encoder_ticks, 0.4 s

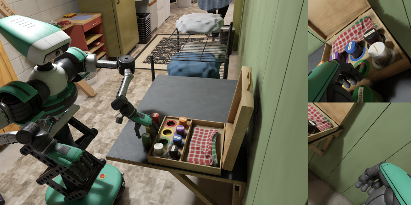R joints 95 109 -77 132 -99 53 -157, 426 -374 201, 14 2 -99, 99 9 14, 35, tips 15 22 124, 21 71 125, 4 72 125, -13 72 122, -27 73 109. L joints 92 23 -95 102 42 -85 94, 533 -4 61, 4 1 -100, -98 -17 -4, 59, tips 15 -10 125, 21 -84 125, 4 -84 126, -13 -84 122, -28 -86 109. Torso joints 215. Base. Camera 881 -825 837, -28 79 -55, 96 28 -8
3128,3290,1174,3555,926,2655,261,35,15,22,124,21,71,125,4,72,125,-13,72,122,-27,73,109,3089,2305,969,3205,2526,1077,3113,59,15,-10,125,21,-84,125,4,-84,126,-13,-84,122,-28,-86,109,215,0,0,2048

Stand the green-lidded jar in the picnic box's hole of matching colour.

3128,3290,1174,3555,926,2655,261,35,15,22,124,21,72,125,4,72,125,-12,71,122,-27,73,109,3084,2304,967,3203,2520,1080,3116,53,15,-14,124,21,-80,125,4,-80,126,-13,-80,122,-28,-81,109,215,0,0,2048
